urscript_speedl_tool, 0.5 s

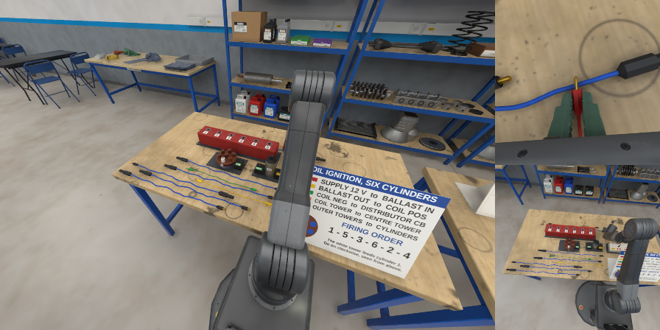R 316 642 732, 30 85 42, 82 0 -58, 11. Base. Head 22 44. Camera 658, 0 70 72, 100 0 0

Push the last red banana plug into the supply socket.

speedl(in_tool([0.003, 0.001, -0.050, 0.00, 0.00, 0.00]), a=5)
rq_move(255)
set_base([0.000, 0.000, 0.000])
set_head([0.00, 0.00])
